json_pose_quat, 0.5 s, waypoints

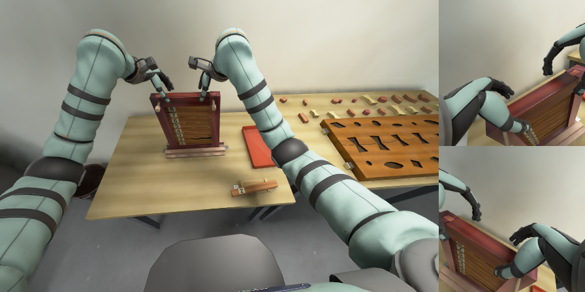R 599 -2 1051, 1 39 -92, 100 -3 0, 57, tips 13 6 104, 18 76 105, 3 75 105. L 603 109 1051, -1 -39 -92, -100 3 0, 60, tips 13 -5 105, 18 -76 105, 4 -78 105. Base. Camera 148 -8 1344, 59 -8 -80, -11 -99 2
{"right": {"position": [0.599, -0.002, 1.051], "rotation": [0.139, -0.702, -0.683, -0.143], "gripper": 0.057, "thumb": [0.013, 0.006, 0.104], "index": [0.018, 0.076, 0.105], "middle": [0.003, 0.075, 0.105]}, "left": {"position": [0.603, 0.109, 1.051], "rotation": [0.144, 0.682, -0.703, 0.140], "gripper": 0.060, "thumb": [0.013, -0.005, 0.105], "index": [0.018, -0.076, 0.105], "middle": [0.004, -0.078, 0.105]}, "base": [0.000, 0.000, 0.000]}

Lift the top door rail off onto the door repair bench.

{"right": {"position": [0.599, -0.002, 1.033], "gripper": 0.047, "thumb": [0.013, 0.009, 0.104], "index": [0.018, 0.070, 0.105], "middle": [0.003, 0.071, 0.105]}, "left": {"position": [0.602, 0.108, 1.032], "rotation": [0.144, 0.683, -0.702, 0.141], "gripper": 0.039, "thumb": [0.013, -0.014, 0.104], "index": [0.017, -0.068, 0.106], "middle": [0.004, -0.070, 0.105]}}
